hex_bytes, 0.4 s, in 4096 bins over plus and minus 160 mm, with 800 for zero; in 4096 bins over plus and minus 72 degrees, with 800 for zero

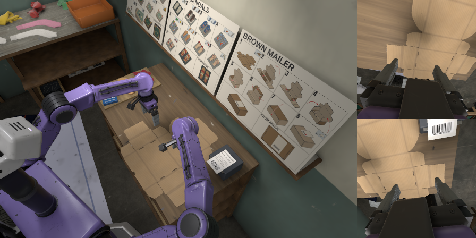R 6 895 520, -4 100 7, 58 9 -81, 94. L -144 895 730, 5 100 -7, 57 -9 -82, 94. Base. Camera 1884, -1 78 62, 100 1 0

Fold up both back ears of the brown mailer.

90F81BC667ED7F88020009167A4C5E8118057F1000800800800
